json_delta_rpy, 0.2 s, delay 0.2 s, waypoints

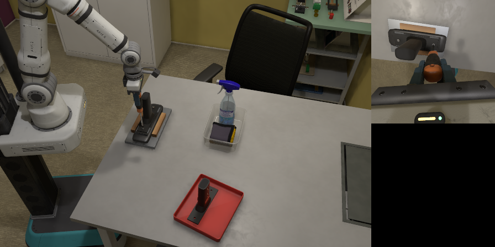R 422 6 230, 1 0 -100, -13 -99 0, 31. Base. Camera 551 -1079 1199, 4 69 -72, 100 -7 -1

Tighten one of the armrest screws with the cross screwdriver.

{"arm": {"position": {"x": 0.0, "y": -0.4, "z": -2.1}, "rotation": {"roll": -0.3, "pitch": 0.1, "yaw": -51.7}, "grip": 0.20}}
